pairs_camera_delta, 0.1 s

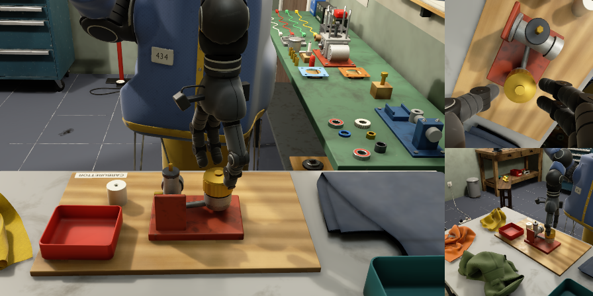R -5 32 829, -3 87 49, -45 -45 78, 59, tips 0 -41 176, 15 39 178, -15 40 178. Camera 563, 3 -87 -49

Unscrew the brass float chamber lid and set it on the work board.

position x=-1 y=+1 z=+0 rotation rx=-0.6 ry=+21.6 rz=+12.1 grip=+1 thumb thumb_x=+0 thumb_y=+0 thumb_z=+0 index index_x=+0 index_y=+0 index_z=+0 middle middle_x=+0 middle_y=+0 middle_z=+0
